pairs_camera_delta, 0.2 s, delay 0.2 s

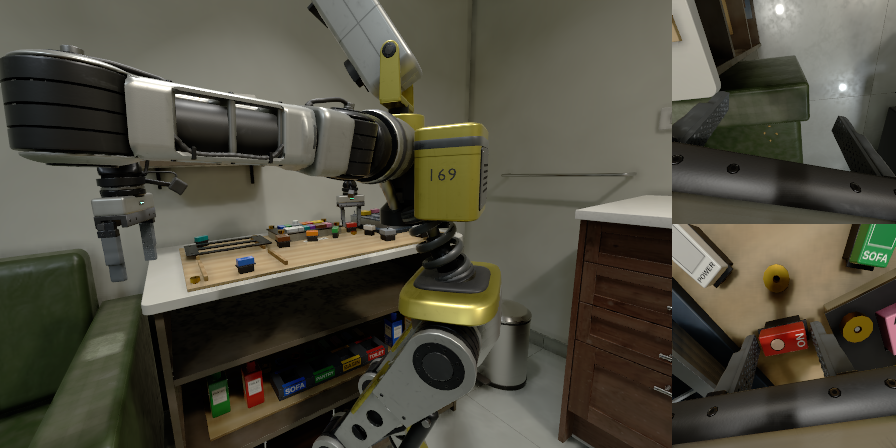R 65 -3 1279, 4 98 18, -97 8 -22, 55. L -357 70 535, 4 98 18, 18 17 -97, 110. Base. Camera 1075, -4 -98 -18

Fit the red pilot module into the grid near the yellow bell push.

R: position x=+0 y=+1 z=+1 rotation rx=+0.0 ry=+0.5 rz=+0.1 grip=-40 | base forward=+0 left=+0 turn_left=+0.0
